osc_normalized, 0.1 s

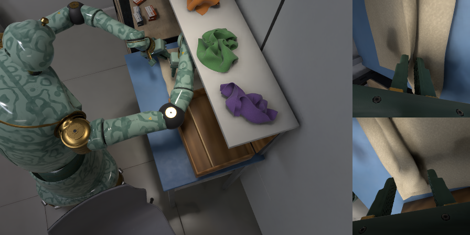R 622 -227 74, -16 8 -98, 78 -60 -17, 50. L 660 -99 34, 53 -26 -80, -56 60 -57, 11. Base. Camera 156 -701 1144, 27 29 -92, 73 -68 0

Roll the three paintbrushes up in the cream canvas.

[-0.007, 0.006, -0.001, 0.000, 0.000, 0.000, 0.09, 0.010, -0.001, 0.009, 0.000, 0.000, 0.000, 0.71, 0.000, 0.000, 0.000]
